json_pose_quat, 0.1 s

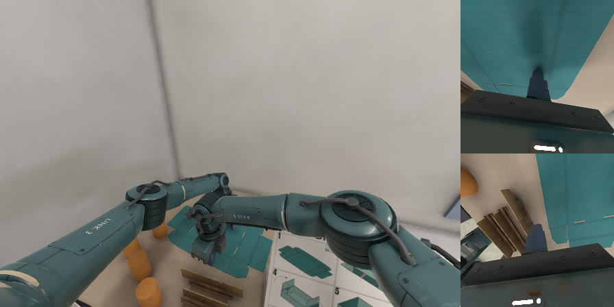R 395 169 924, -4 1 -100, 98 -18 -4, 0. L 581 149 866, -13 -31 -94, 92 -39 0, 0. Base. Head 16 27. Camera 114 25 1447, 86 25 -45, 28 -96 0
{"right": {"position": [0.395, 0.169, 0.924], "rotation": [0.016, -0.768, -0.640, 0.014], "gripper": 0.000}, "left": {"position": [0.581, 0.149, 0.866], "rotation": [0.095, 0.821, 0.545, -0.143], "gripper": 0.000}, "base": [0.000, 0.000, 0.000], "head": [0.284, 0.472]}

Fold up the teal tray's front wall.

{"right": {"position": [0.398, 0.170, 0.904], "rotation": [0.017, -0.768, -0.641, 0.015]}, "left": {"position": [0.580, 0.150, 0.853], "rotation": [0.093, 0.821, 0.546, -0.141]}}
